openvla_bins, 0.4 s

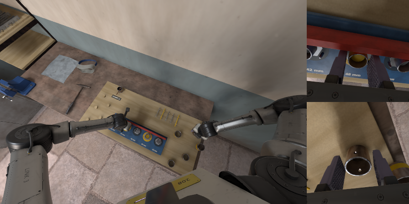R 311 220 757, 0 37 93, 70 67 -26, 52. L -197 174 764, 0 36 93, 91 39 -15, 38. Base. Head -19 69. Camera 829, 0 -36 -93

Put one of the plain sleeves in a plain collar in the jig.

128 128 128 128 128 128 140 132 121 112 128 128 128 104 128 128 128 128 128
